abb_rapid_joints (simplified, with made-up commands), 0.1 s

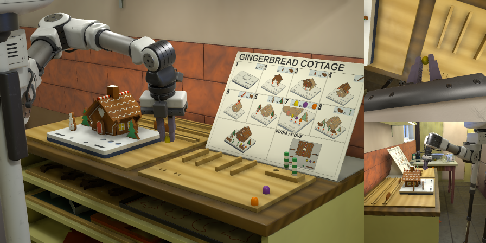R joints -28 110 85 128 83 89 -120, 580 -211 936, 23 8 -97, 34 -94 0, 15. Torso joints 587. Base. Camera -602 -1051 1360, 80 54 -26, 55 -83 -2
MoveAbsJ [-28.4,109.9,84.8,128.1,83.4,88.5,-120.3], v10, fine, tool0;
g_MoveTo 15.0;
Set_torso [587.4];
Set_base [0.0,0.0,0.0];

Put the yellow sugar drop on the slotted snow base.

MoveAbsJ [-40.3,109.0,81.9,133.0,83.4,88.4,-113.9], v500, fine, tool0;
g_MoveTo 8.8;
